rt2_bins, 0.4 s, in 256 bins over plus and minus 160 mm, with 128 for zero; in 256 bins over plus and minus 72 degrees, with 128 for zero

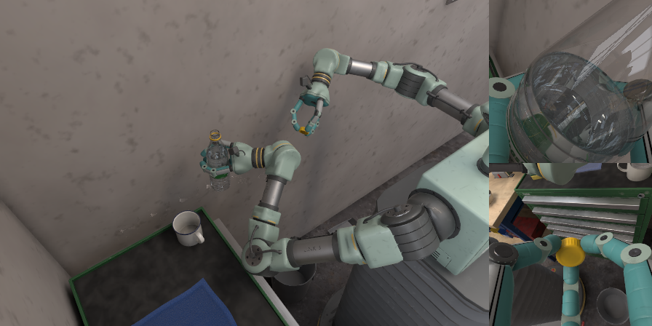R 493 123 250, -47 74 -48, 72 1 -69, 26, tips 0 -19 146, 17 11 146, -19 12 146. L 576 435 237, 67 73 -16, 46 -24 85, 15, tips 0 15 142, 18 -9 141, -11 -5 141. Camera -119 718 1041, 57 -34 -75, -56 -83 -4

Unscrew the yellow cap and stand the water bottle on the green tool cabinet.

0 120 137 116 149 146 124 236 128 128 128 128 128 128 128 128 128 128 197 131 128 128 133 255 128 128 128 128 128 128 128 128 128
